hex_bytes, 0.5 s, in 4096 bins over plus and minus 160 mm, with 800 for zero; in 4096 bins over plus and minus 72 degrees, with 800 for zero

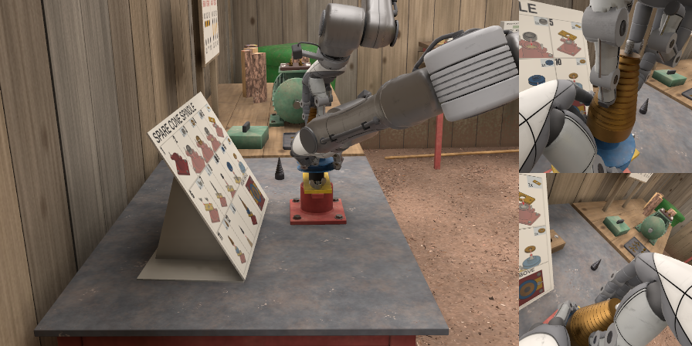R 113 266 1253, 0 100 0, -21 0 98, 33, tips 14 23 134, 26 72 136, 8 73 136, -11 47 60. L 120 351 1246, 25 70 67, 92 6 -40, 43, tips 12 -12 133, 26 -95 135, 7 -49 67, -11 -47 60. Base. Camera 474, -1 29 96, 100 3 0

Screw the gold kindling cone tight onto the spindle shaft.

80580B8027FE80A7FCD0E7E46CE8648208B284980989484A800800800800800800800800800BA7800800800800800800800800800800800800800800800
